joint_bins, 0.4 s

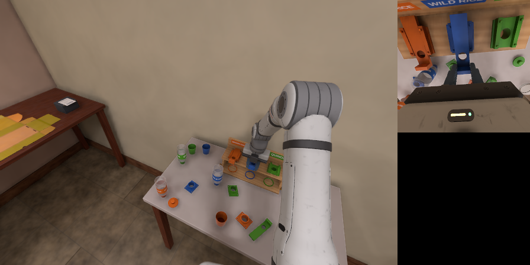R joints -2 42 102 -1 36 19, 608 17 160, 1 -1 -100, -28 -96 1, 30. Torso joints 576. Base. Camera 7 166 856, 75 14 -65, 19 -98 0

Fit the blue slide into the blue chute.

128 134 126 128 125 129 58 128 128 128 128
